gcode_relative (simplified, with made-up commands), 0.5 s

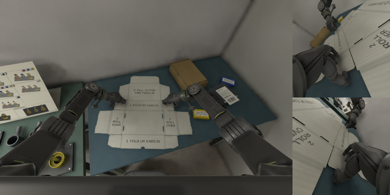R 533 -146 2, 2 13 -99, 19 97 13, 30, tips 13 10 91, 13 67 91, 5 36 63, -9 34 55, -18 33 50. L 539 171 2, 2 -13 -99, -16 98 -13, 30, tips 13 -9 91, 13 -67 92, 5 -37 62, -8 -33 55, -18 -33 50. Base. Head 0 56. Camera 125 0 704, 56 0 -83, 0 -100 0

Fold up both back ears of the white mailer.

T1 G91 G1 X0.0 Y11.4 Z33.2 A0.0 B0.0 C0.0 S27.3
T1 M100 (thumb) 0.2 1.8 -0.8
T2 G91 G1 X-0.7 Y-10.5 Z33.4 A0.0 B0.0 C0.0 S27.7
T2 M100 (thumb) 0.2 -1.5 0.3
